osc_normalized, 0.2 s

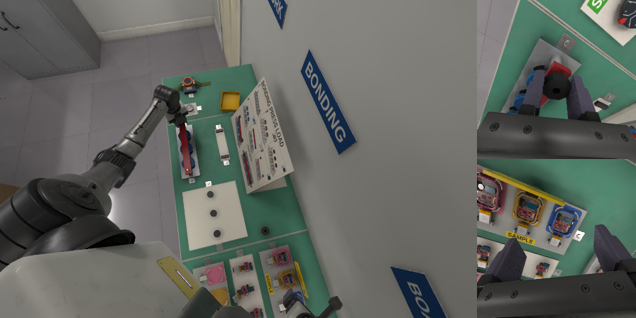R 160 -264 117, 18 -6 -98, -7 -100 5, 94. L 392 568 81, 0 0 -100, 97 -24 0, 33. Base. Head 41 69. Camera 202 37 845, 27 24 -93, 65 -76 0

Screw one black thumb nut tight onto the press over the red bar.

[0.000, 0.000, 0.000, 0.000, 0.000, 0.000, -1.00, 0.001, -0.003, -0.004, 0.001, 0.004, -0.347, 0.43, 0.000, 0.000, 0.000, 0.000, 0.000]
